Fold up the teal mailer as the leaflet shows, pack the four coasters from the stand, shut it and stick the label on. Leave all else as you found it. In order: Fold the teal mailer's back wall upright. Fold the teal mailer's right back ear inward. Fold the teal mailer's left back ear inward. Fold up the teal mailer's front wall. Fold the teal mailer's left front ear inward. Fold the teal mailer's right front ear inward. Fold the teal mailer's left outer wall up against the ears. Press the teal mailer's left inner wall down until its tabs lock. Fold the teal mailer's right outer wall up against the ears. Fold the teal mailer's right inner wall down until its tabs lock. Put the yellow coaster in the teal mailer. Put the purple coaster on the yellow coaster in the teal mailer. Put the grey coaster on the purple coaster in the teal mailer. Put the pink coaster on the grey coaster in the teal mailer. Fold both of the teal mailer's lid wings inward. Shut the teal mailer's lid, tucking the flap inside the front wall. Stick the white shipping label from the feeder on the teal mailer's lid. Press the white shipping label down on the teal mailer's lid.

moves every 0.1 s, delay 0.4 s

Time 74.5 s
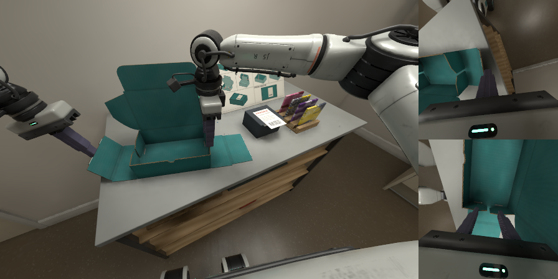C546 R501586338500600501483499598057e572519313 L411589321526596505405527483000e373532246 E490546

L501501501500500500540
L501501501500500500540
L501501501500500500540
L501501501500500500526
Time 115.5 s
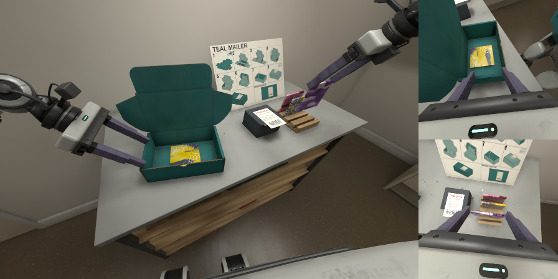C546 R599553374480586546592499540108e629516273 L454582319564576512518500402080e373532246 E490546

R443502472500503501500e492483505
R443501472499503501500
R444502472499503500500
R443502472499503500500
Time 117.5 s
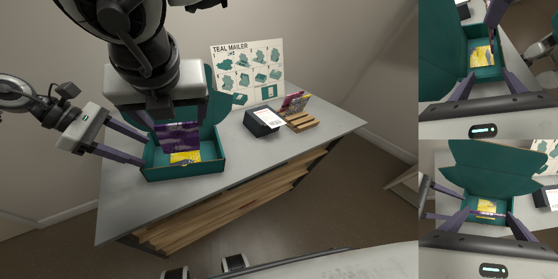C546 R482555319492587549599499516108e560478289 L454582319564576512518500402080e373532246 E490546

R501547502
R500551502
R499540505
R498525517
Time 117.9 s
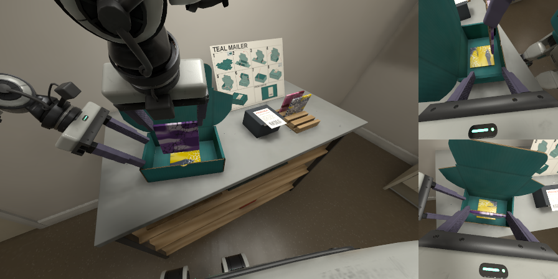C546 R482556319492587549599500516108e560478289 L454582319564576512518500402080e373532246 E490546

R496513529e496511509
R495514533e496513510
R496520533
R496525529
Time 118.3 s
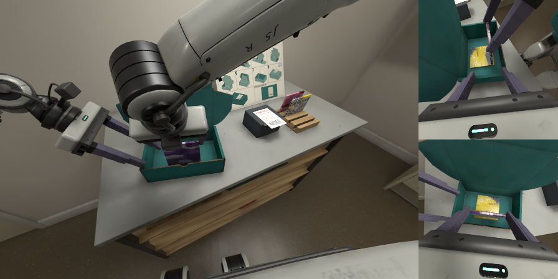C546 R482575321492587549599500516108e554483294 L454582319564576512518500402080e373532246 E490546

R496527526500500500505
R497530520
R498532514
R499531509
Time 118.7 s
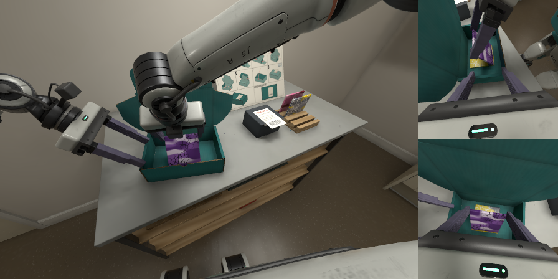C546 R479581335492587549599500516108e553489299 L454582319564576512518500402080e373532246 E490546

R499528505501499500514
R500517502
R500504500500500500500
R501490495e501491495
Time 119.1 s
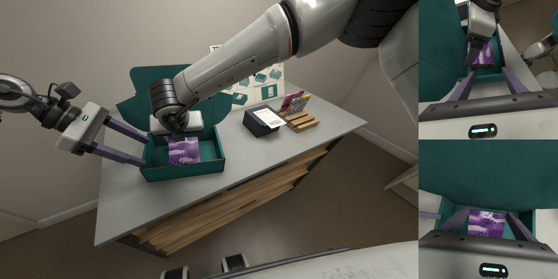C546 R478593343492587549599500516108e549497304 L454582319564576512518500402080e373532246 E490546

R501480490
R502476487
R503476486500500500503
R505475486
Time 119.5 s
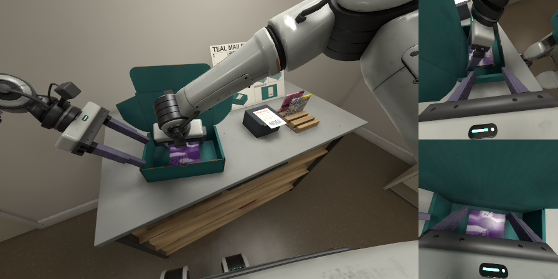C546 R478599343492587549599500517122e547501305 L454582319564576512518500402080e373532246 E490546

R509472487
R523471491
R539472496e542481489
R549474501e553485487
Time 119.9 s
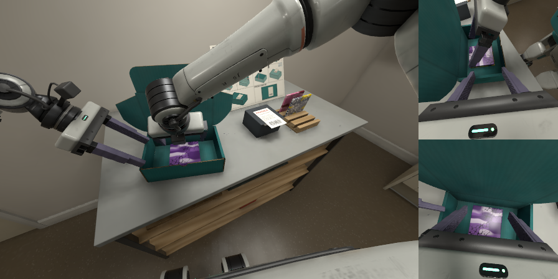C546 R479588337491586550599500517122e550494302 L454582319564576512518500402080e373532246 E490546

R554478504e559492486
R557484508499498499500e562501485
R559489512499497499500e564508483
R559494514499496499500
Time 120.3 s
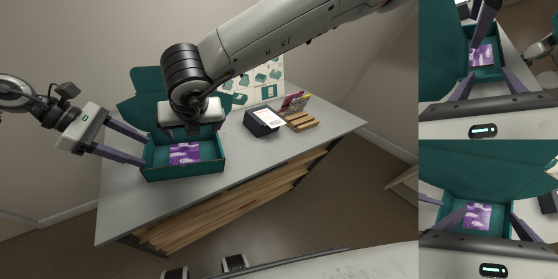C546 R492575334491586550599500517125e563486298 L454583319564576512518500402080e373532246 E490546

R558497516500495499500
R558498516500495499500e559535480
R558498517500496499500e554539477
R556499521500496499500e545543479
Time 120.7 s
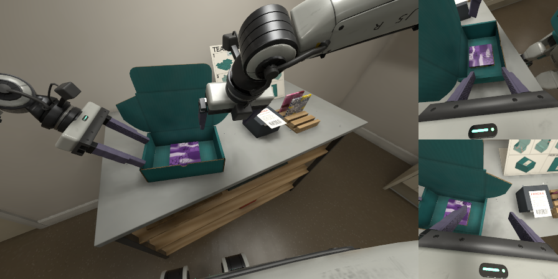C546 R516568337489587549598501520125e590486291 L454582319564576512518500402080e373532246 E490546

R554499526500496499500e534539481
R552500531500497499500
R550500535500497499500
R548501536500497499500
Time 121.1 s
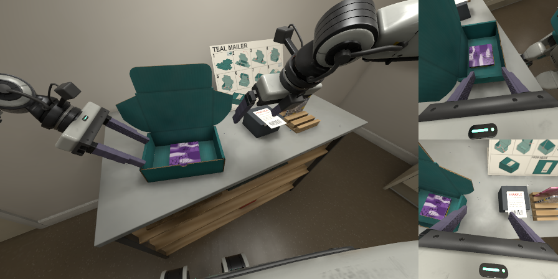C546 R541567345485586548596500528125e616500282 L453582319564576512518500402080e373532246 E490546

R548501536500497500500
R548500537500497500500
R548500537500497499500e497500505
R548500536501497499500e494497509
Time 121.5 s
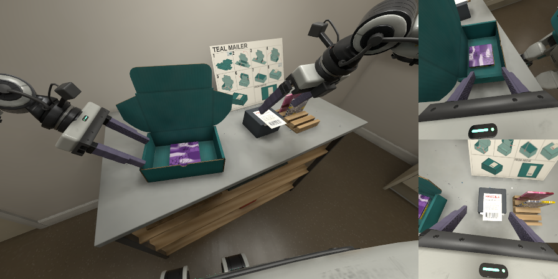C546 R564567358483587547594500534125e628514275 L454583319564576512518500402080e373532246 E490546

R547500536501497499500
R544506534501498499500
R538511530501498499500
R522508518
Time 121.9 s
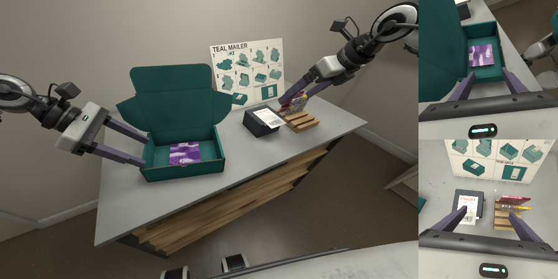C546 R585567374480587545592501539125e629517275 L454582319564576512518500402080e373532246 E490546

R507503506
R499500501
R499500501
R499501502
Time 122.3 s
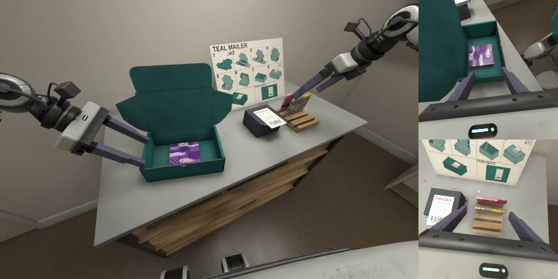C546 R603570387479587545591501542125e624518282 L454582319564576512518500402080e373532246 E490546

R498507504500499500500
R497513507500498500500
R497516509
R498514509500499500479
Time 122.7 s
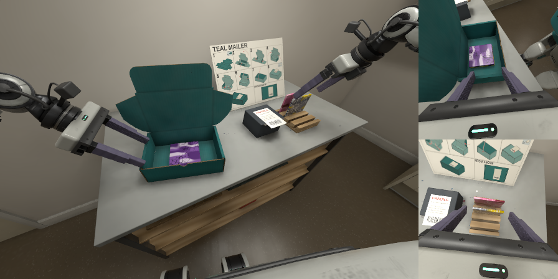C546 R603570388479587545591500542125e624518283 L454582319564576512518500402080e373532246 E490546

R498509506500499500500
hold
hold
hold
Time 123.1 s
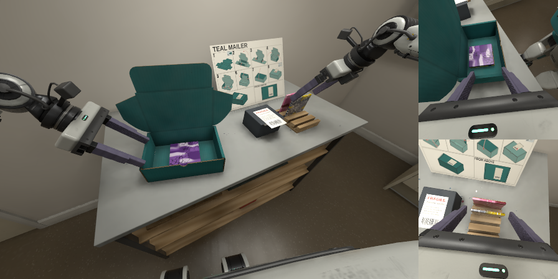C546 R602575391478587545590500544125e622519285 L454582319564576512518500402080e373532246 E490546

hold
R500497500
R501480498500500500495
R502460495
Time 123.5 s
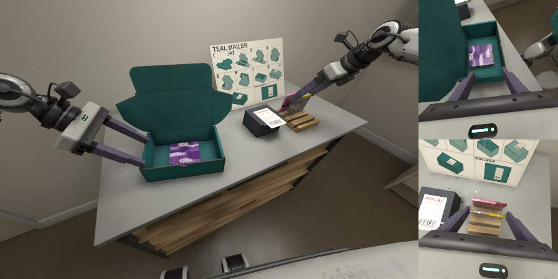C546 R602576391478587545590500544108e621520286 L454582319564576512518500402080e373532246 E490546

R504450485e503482489
R500452476
R482468469500502500500
R461486466499503500500
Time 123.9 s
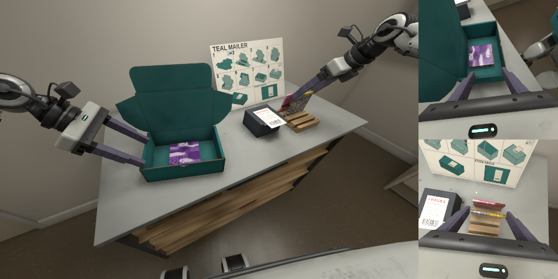C546 R602570391478586545590500544108e621519286 L454582319564576512518500402080e373532246 E490546

R449497465499503500500
R445501465499503500500
R445502466500504501500e503496492
R445502466500504501500
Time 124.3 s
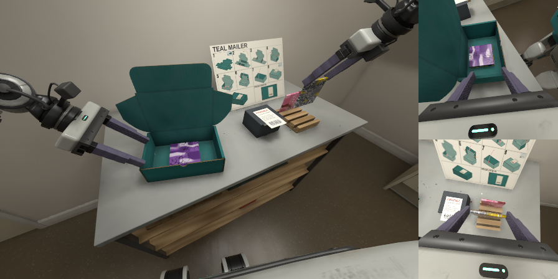C546 R598553380479586546591499542108e625513279 L453582319564576512518500402080e373532246 E490546

R445502465499503501500
R445502466499503501500
R444502467499503500500e485478510
R443502468499503500500e479472513
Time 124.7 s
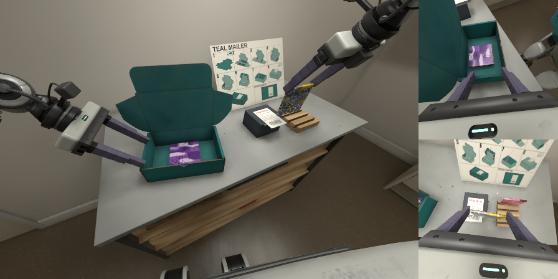C546 R575553364482586547593499537108e629513273 L454582319564576512518500402080e373532246 E490546

R442501470499503501500e472469516
R441501473499503501500e465468519
R440501476500503500500e457467521
R440502477500503500500e450468519
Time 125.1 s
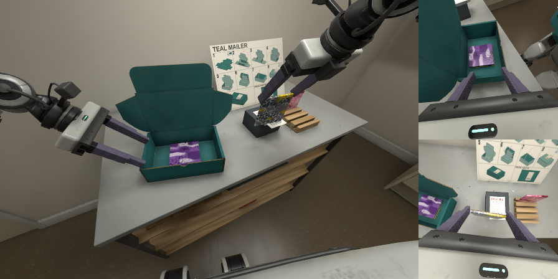C546 R551554349485586548595499531108e625507275 L454582319564576512518500402080e373532246 E490546

R440501477500504501500e446470516
R440500477500504501500e442473513
R440501477500503501500e439478509
R440501477500503501500e438483504
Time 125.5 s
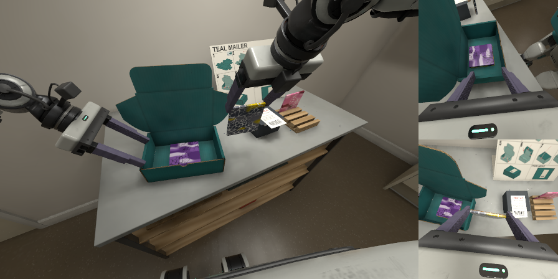C546 R526554337488587549596499526108e609493283 L454582319564576512518500402080e373532246 E490546

R441500478500503501500e437487501
R445500479500503501500e441492498
R466501487e464497497
R489500496
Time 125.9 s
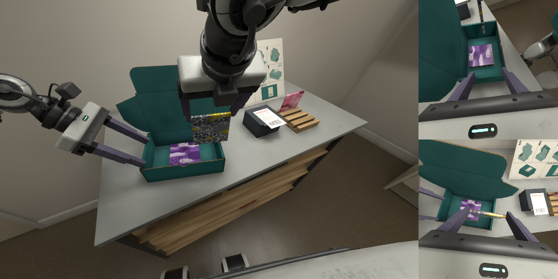C546 R500555327491586549598499520108e583480289 L454582319564576512518500402080e373532246 E490546

R500499501499500501500
hold
hold
hold
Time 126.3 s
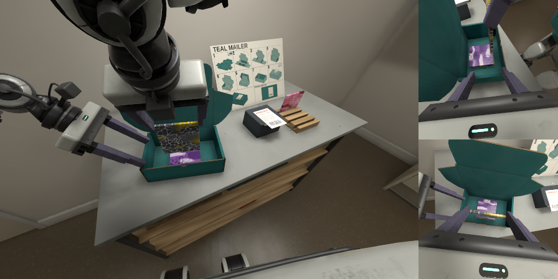C546 R482555319492586550599499516108e559477288 L454582319564576512518500402080e373532246 E490546

R501522502
R501543502
R500545502
R499535505
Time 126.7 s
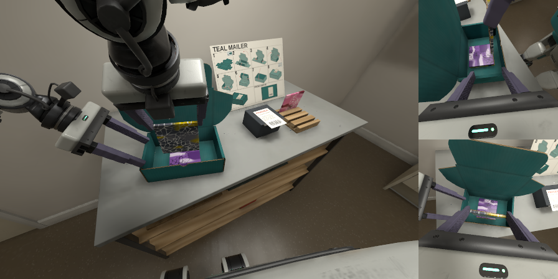C546 R482555319492587549599500516108e560477288 L454582319564576512518500402080e373532246 E490546

R497522517
R495512529
R495514533500500500500e495512510
R495520532
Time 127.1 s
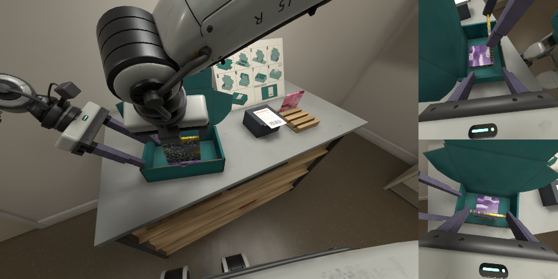C546 R482570320492587549599500516108e556480292 L454582319564576512518500402080e373532246 E490546

R496525527
R496527526
R497529521
R498532515
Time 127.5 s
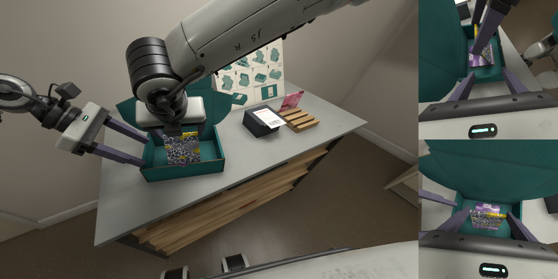C546 R480576332491586550599501516108e554485296 L453583319564576512518500402080e373532246 E490546

R499531509
R499527505501500500514
R499516502
R500506501
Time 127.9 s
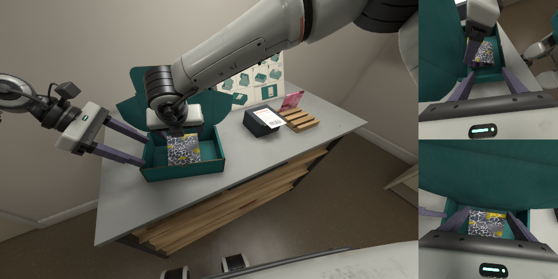C546 R478588342492587549599500516108e550493301 L454582319564576512518500402080e373532246 E490546

hold
R500499500
R500489494
R501479488e504483491
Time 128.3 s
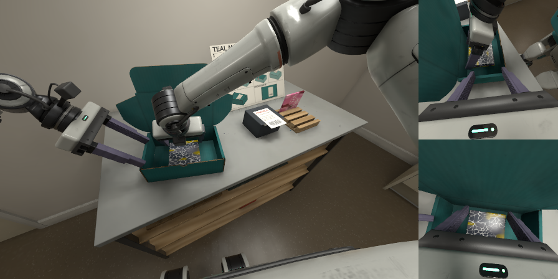C546 R478597343492586550599500516122e547499304 L454582319564576512518500402080e373532246 E490546

R503474486
R505473486499500500503
R513471487
R524468488
